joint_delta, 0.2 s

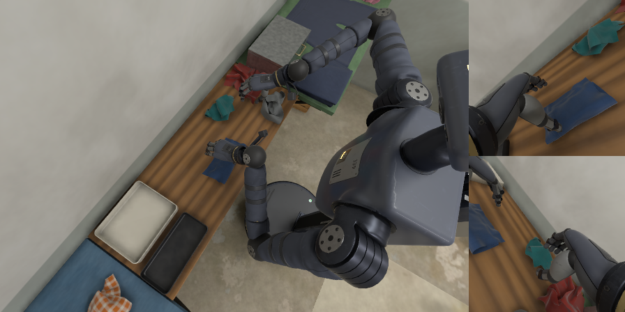R joints 92 67 -113 126 31 -34 61, 502 -187 153, 22 13 -97, 84 48 26, 50, tips 15 14 124, 22 79 125, 4 79 125, -13 80 122, -28 81 109. L joints 17 13 -39 123 -5 -94 39, 473 65 92, 10 -1 -99, -99 4 -10, 96, tips 16 8 124, 21 -102 125, 4 -105 126, -12 -102 122, -28 -102 104. Torso joints 715. Base. Camera 311 347 876, 14 -35 -92, -85 -52 7

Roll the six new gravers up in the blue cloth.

R500501500500499501500501t500500500i500500500m500500500r500500500l500500500 L495495473488483485536494t500497501i500503500m500504500r500503500l500502501 B500500500
